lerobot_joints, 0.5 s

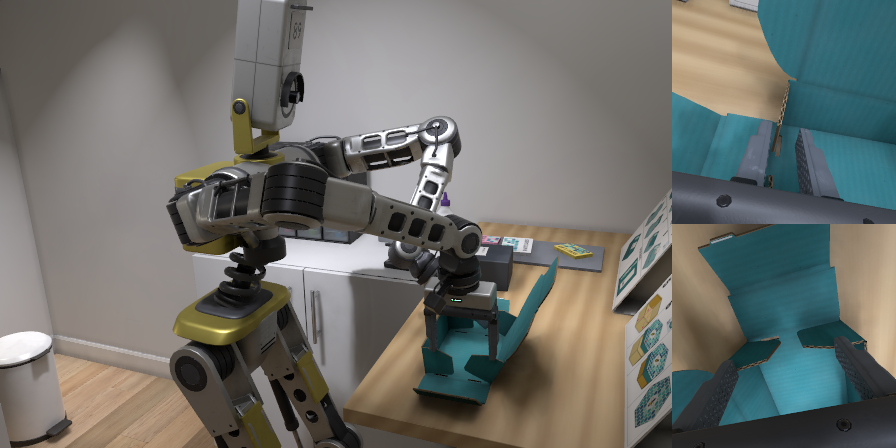R joints 110 26 -124 89 -68 61 -38, 490 -107 929, 3 11 -99, -100 -1 -3, 91. L joints 104 16 -134 117 -152 72 -51, 493 74 901, 80 1 -59, 1 -100 0, 24. Torso joints 406. Base. Camera 715 -1044 1450, -42 86 -29, 90 43 -4
{"right_j1.pos": 109.8, "right_j2.pos": 25.8, "right_j3.pos": -123.6, "right_j4.pos": 89.4, "right_j5.pos": -67.6, "right_j6.pos": 60.5, "right_j7.pos": -37.7, "right_grip.pos": 83, "left_j1.pos": 103.9, "left_j2.pos": 15.6, "left_j3.pos": -133.6, "left_j4.pos": 116.7, "left_j5.pos": -152.2, "left_j6.pos": 72.3, "left_j7.pos": -51.2, "left_grip.pos": 22, "t1.pos": 406.3, "forward.pos": 0.0, "left.pos": 0.0, "turn_left.pos": 0.0}

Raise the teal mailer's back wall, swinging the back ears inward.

{"right_j1.pos": 108.8, "right_j2.pos": 25.9, "right_j3.pos": -124.4, "right_j4.pos": 90.9, "right_j5.pos": -67.6, "right_j6.pos": 60.4, "right_j7.pos": -36.7, "right_grip.pos": 54, "left_j1.pos": 104.5, "left_j2.pos": 16.5, "left_j3.pos": -132.4, "left_j4.pos": 115.7, "left_j5.pos": -144.5, "left_j6.pos": 66.7, "left_j7.pos": -55.7, "left_grip.pos": 22, "t1.pos": 405.5, "forward.pos": -0.1, "left.pos": 0.1, "turn_left.pos": 0.0}
